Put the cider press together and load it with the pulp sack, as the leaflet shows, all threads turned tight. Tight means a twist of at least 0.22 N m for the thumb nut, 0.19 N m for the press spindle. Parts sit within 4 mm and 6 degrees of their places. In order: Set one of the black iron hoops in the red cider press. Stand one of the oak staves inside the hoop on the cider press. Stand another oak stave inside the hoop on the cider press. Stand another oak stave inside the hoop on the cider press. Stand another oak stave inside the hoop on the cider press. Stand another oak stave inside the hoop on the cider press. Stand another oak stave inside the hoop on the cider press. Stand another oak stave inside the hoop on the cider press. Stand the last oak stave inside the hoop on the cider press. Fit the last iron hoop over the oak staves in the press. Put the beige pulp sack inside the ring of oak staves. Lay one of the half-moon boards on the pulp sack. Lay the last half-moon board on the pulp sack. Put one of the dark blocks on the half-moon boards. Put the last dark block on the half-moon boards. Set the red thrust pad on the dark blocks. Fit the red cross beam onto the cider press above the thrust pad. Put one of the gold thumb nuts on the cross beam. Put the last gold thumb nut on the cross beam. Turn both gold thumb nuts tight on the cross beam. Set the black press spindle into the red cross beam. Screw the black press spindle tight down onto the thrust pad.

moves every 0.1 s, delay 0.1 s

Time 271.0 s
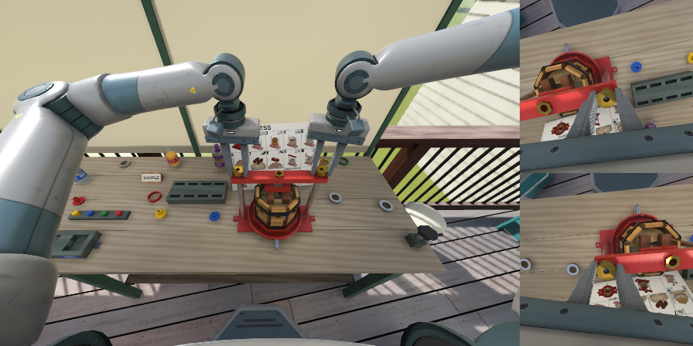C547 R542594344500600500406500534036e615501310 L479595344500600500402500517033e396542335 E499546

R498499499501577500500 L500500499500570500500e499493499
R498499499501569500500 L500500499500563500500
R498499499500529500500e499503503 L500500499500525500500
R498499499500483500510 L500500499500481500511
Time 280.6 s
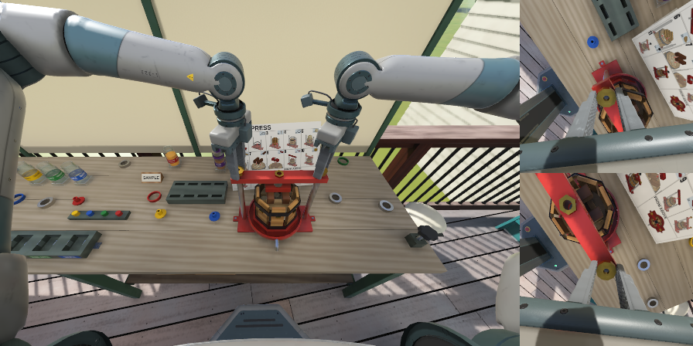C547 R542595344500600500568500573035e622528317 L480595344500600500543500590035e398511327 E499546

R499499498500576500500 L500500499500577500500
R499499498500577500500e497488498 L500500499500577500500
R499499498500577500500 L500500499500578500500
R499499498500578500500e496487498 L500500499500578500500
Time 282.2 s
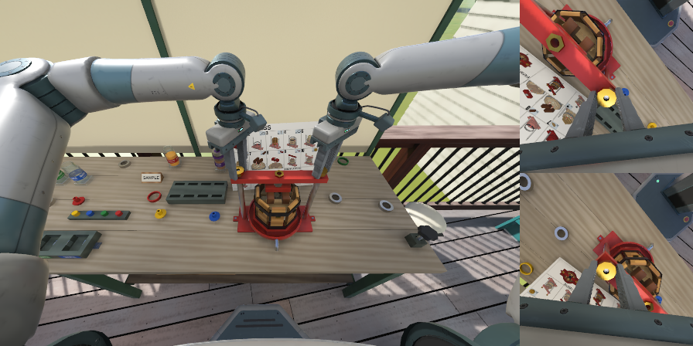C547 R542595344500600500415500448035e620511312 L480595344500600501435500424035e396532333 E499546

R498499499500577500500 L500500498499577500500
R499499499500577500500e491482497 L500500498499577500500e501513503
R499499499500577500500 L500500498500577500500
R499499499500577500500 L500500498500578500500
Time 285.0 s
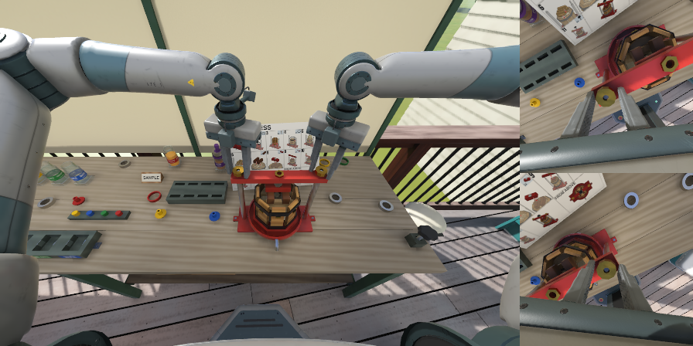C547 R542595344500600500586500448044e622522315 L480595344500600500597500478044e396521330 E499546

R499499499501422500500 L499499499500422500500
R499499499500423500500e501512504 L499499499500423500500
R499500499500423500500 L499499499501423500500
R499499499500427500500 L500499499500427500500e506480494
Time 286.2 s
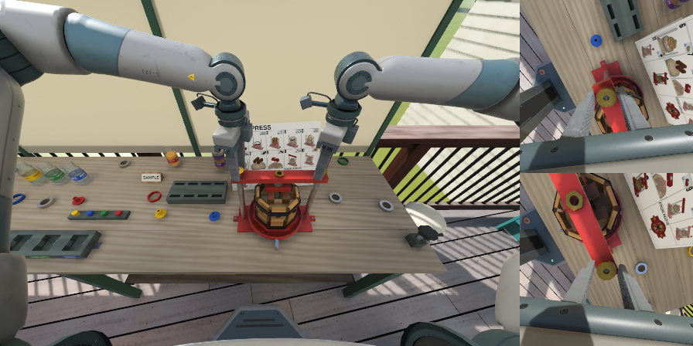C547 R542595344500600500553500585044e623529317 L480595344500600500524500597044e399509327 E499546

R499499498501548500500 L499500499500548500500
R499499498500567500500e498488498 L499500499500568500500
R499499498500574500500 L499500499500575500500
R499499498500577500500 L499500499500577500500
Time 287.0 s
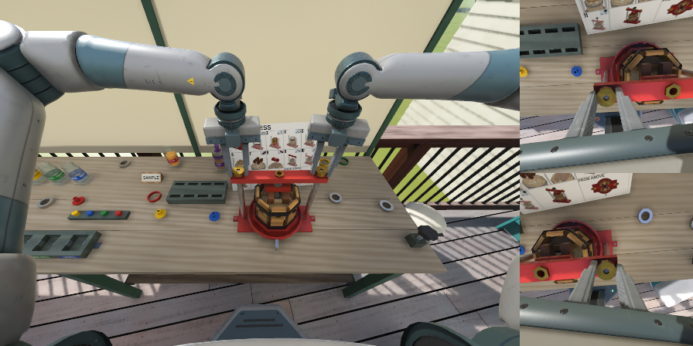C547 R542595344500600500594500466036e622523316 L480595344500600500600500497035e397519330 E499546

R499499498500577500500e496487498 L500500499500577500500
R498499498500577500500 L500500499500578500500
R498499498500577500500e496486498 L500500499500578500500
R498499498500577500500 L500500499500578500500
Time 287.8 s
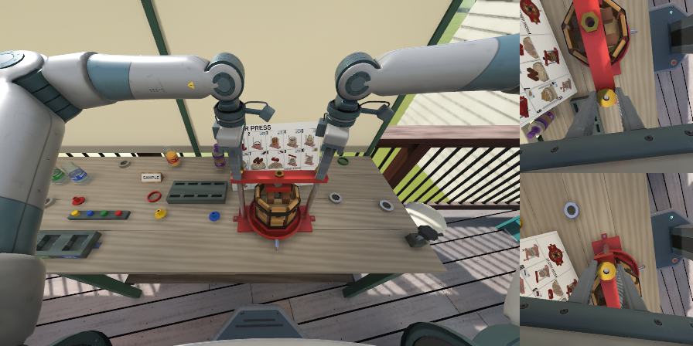C547 R542595344500600500453500412036e621515313 L480595344500600500483500401035e396529332 E499546

R498499499500577500500e494483497 L500500498500578500500
R499499499501577500500 L500500498500578500500
R499499499501577500500e493482496 L500500498500577500500
R499499499501577500500 L500500498500577500500e503513503
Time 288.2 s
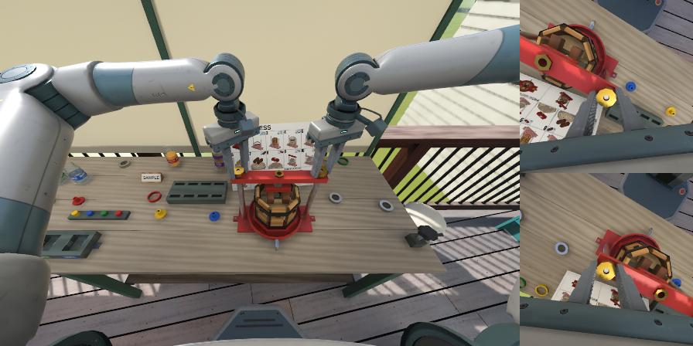C547 R542595344500600500402500478036e619510312 L480595344500600500414500449035e396534333 E499546

R499499499500577500500 L500500498500577500500
R499499499500578500500e491482496 L500500498500578500500
R499499499500578500500 L500500498500578500500
R499499499500578500500 L499500498500578500500e502511502
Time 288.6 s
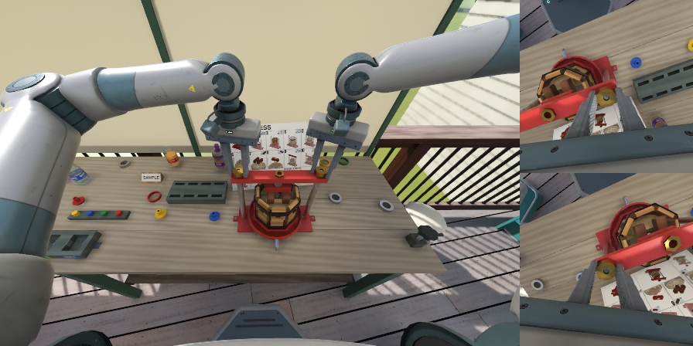C547 R542595344500600500420500559036e617504310 L480595344500600500405500532035e396538334 E499546

R499499499500570500500 L499500498500570500500
R499499499500531500500e494492500 L499500498500530500500
R499499499500486500510 L499500498500483500510
R499499499500450500509 L499500498500446500509
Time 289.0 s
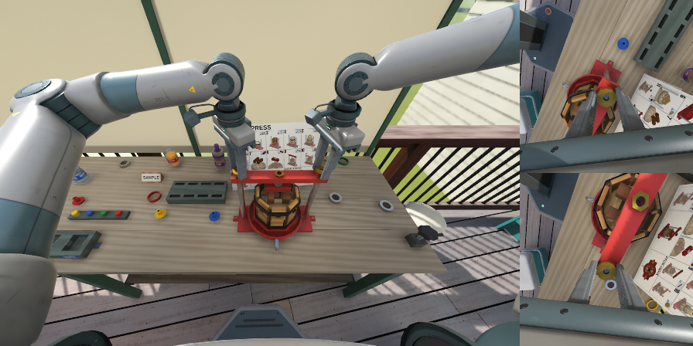C547 R542595344500600500470500595037e614499309 L480595344500600500441500581036e396540335 E499546

R500499499500433500500e507519507 L500500499500429500500
R500499499500428500500 L500499499500424500500
R500499499500427500500 L500499499500423500500e500488498
R500499498500427500500 L500499499500423500500
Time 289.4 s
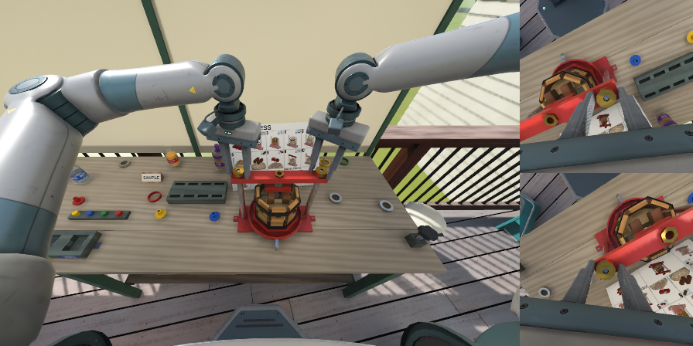C547 R542595344500600500415500553045e617503310 L480596344500600500402500519044e396538334 E499546

R500499499500427500500e505517506 L499499499500423500500
R499499499500427500500 L499499499500423500500
R499499499500427500500 L500499499500423500500
R499500499501427500500e503515506 L499499499500423500500e499487497
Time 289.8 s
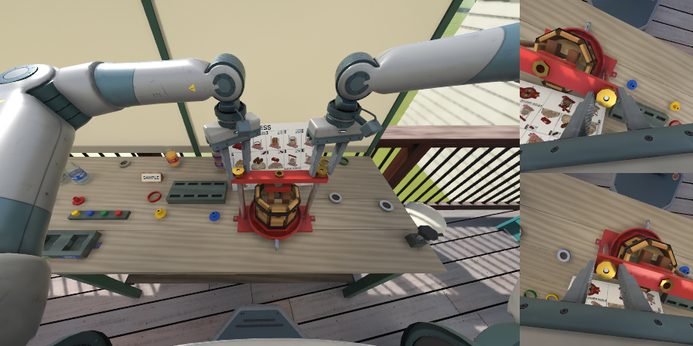C547 R542595344500600500403500475045e619509312 L480596344500600500421500439044e396534334 E499546

R500500499501427500500 L500499499500423499500
R500499498501426500500 L500498499501423499500
R500499498500426499500e502514505 L499499498500423500500
R499499499500427499500 L499499499500422500500e501487497
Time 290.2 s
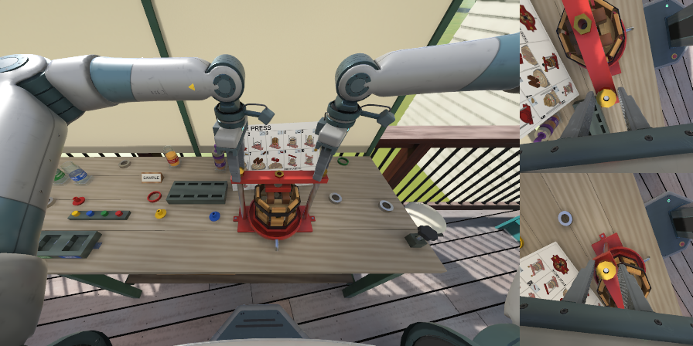C547 R542595344500600500452500412045e621514313 L480596344500600500495500400044e396530333 E499546

R499499499500427499500 L499500499500422500500
R499499499500427500500 L500499499500423500500
R500499499500427500500e502514504 L500499498500423500500e501484496
R500500499500427500500 L500499498500423500500
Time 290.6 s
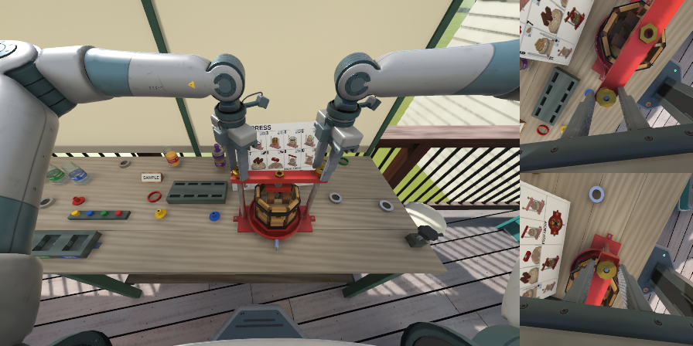C547 R542595344500600500531500405045e621518314 L480596344500600500572500431044e396525332 E499546

R499499499500427500500e501511504 L499499499501423500500
R499499498500427500500 L499499499501423500500
R499499499500427500500 L499499499501423500500
R499500499500426500500e501512504 L499499499500422499500e503482494
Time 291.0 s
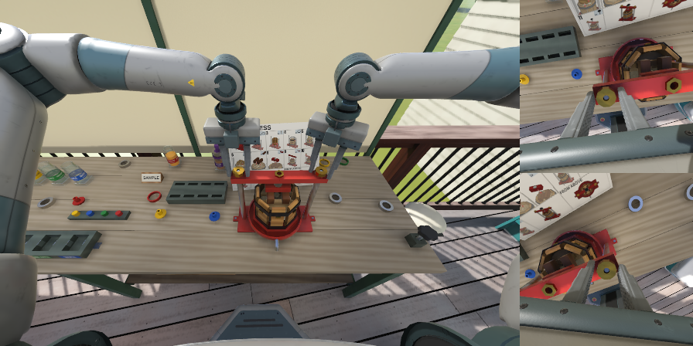C547 R542595344500600500590500457045e622522315 L480596344500600500600500509044e397520330 E499546

R500499499500426500500 L499499499500422499500
R500499499500427500500 L499499499500422500500
R500499498500431500500e500510503 L500499499500427500500
R499499499500450500500 L500499499500447500500
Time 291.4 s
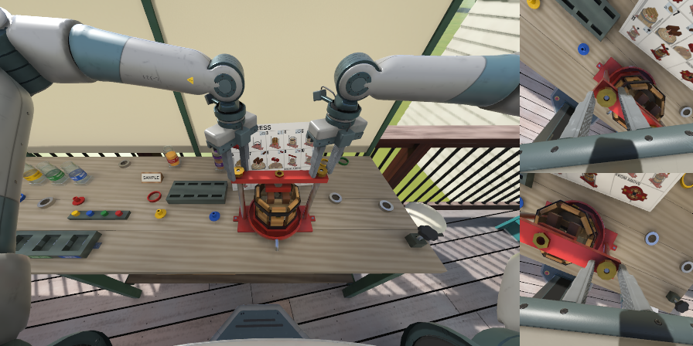C547 R542595344500600500593500536045e622526316 L480596344500600500557500582044e397513328 E499546

R499499499500471500500 L500499499500470500500
R499499499
hold
hold
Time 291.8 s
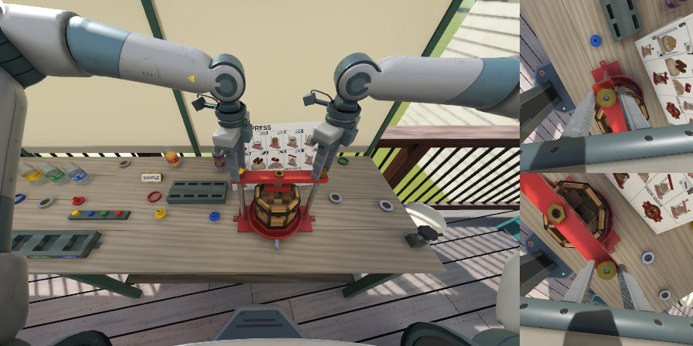C547 R542595344500600500575500566045e622528317 L480596344500600500525500597044e398510327 E499546

hold
R500499499500521500481 L499499498500523500481
R500499499500542500500 L499499498500546500500
R499499499500559500500e498492499 L499499498500566500500
R499499499501565500500 L499499498500572500500
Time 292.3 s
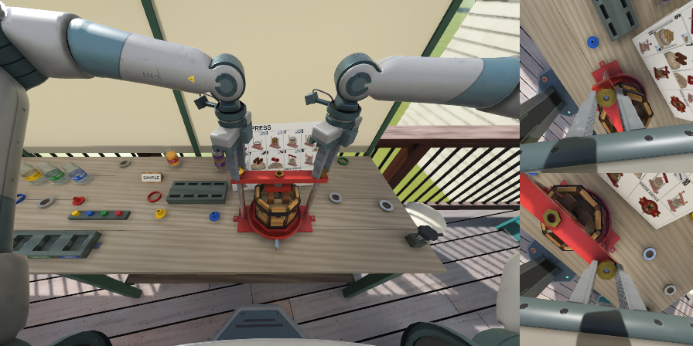C547 R542595344500600500585500552033e622527317 L480595344500600500542500591035e398512328 E499546

R499499499501567500500 L499499499500574500500e496520506
R499499499501568500492 L499499499500575500500
R499499499500568500500e497490499 L499500499500575500500
R499499499500568500500 L500500499500575500500
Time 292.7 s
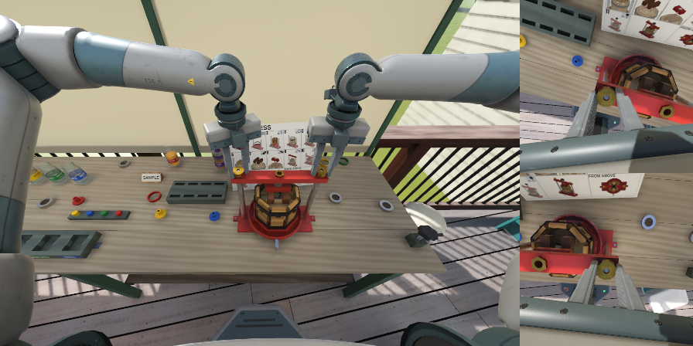C547 R542595344500600500598500482033e622524316 L480595344500600500595500532035e397518329 E499546

R499499499500567500500e497488498 L500500499500575500500
R499499499500567500500 L500500499500575500500e500517505
R499499499500567500500 L500500499500575500500
R499499499500568500500 L500500499500575500500
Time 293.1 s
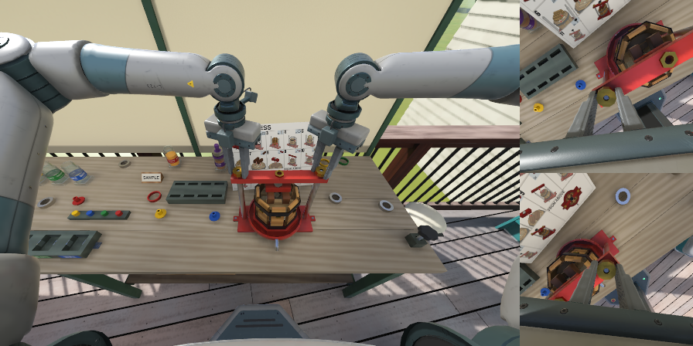C547 R542595344500600500567500426033e622520315 L480595344500600500592500461035e396523331 E499546

R499499499500568500500e496490499 L500500499500575500500
R499499499500568500500 L500500498500576500500
R499499499500568500500e496487498 L500500498500576500500e501513503
R499499498500568500500 L500500498500575500500
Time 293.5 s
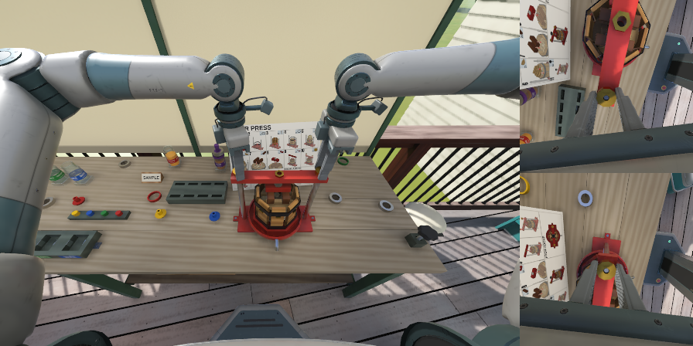C547 R542595344500600500489500401033e621517314 L480596344500600500523500403035e395529332 E499546

R499499498500568500500 L500500498500575500500
R499499498500567500500e495487498 L500500498500575500500
R499499498500567500500 L500500498500575500500
R499499498500567500500 L500500498500575500500
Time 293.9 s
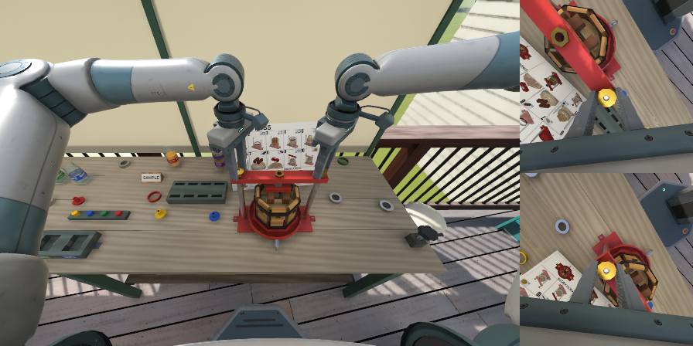C547 R542595344500600500424500435033e620513313 L480596344500600500443500418035e395532333 E499546

R499499498500568500500e494486497 L500500498500575500500e502512503
R499499498500568500500 L500500498500576500500
R499499498500568500500 L500499498500576500500
R499499498500564500500e493486497 L500499498500572500500
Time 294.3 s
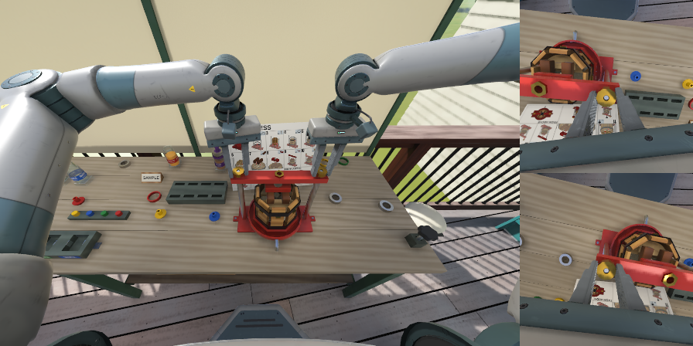C547 R542596344500600500400500505033e618508311 L480596344500600500401500487035e396536334 E499546

R499499498500547500500 L500499498500552500500
hold
L500499499501512500500
hold
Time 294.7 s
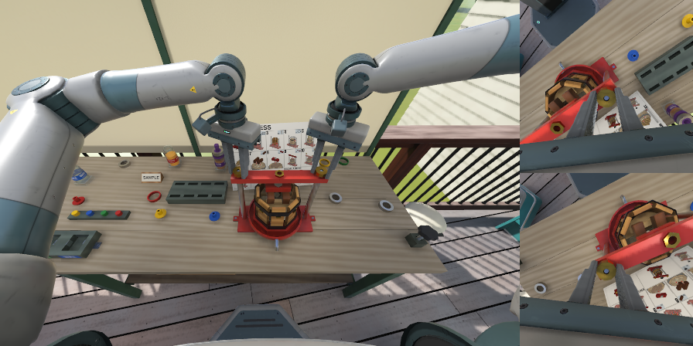C547 R542595343500600500418500557035e617504310 L480596344500600500412500548033e397539335 E499546

hold
hold
R500499500500502500516 L500499499500502500517
hold
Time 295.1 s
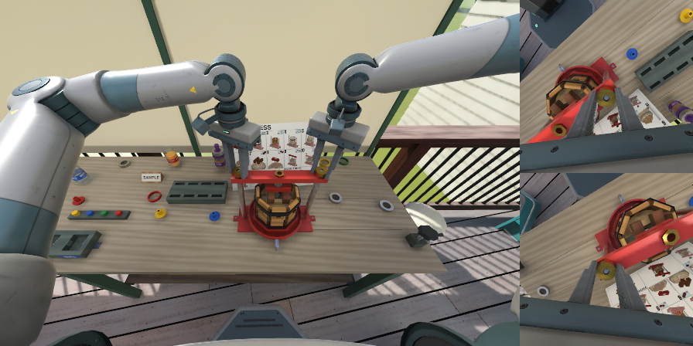C547 R542595343500600500419500559035e617504310 L480596344500600500414500550033e397539335 E499546

R500499499
hold
hold
hold
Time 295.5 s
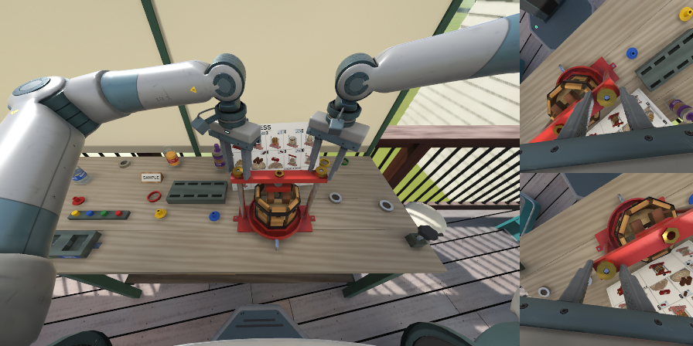C547 R542595344500600500420500560051e617504310 L480595344500600500415500552050e397539335 E499546

R499493499 L499494498
R499484499 L499484498
R506469497501495500500 L491470497500498499497
R518455493501488500500 L478456493500495499500e482475488
R537457488500476500505 L459458487500491500494e464475479
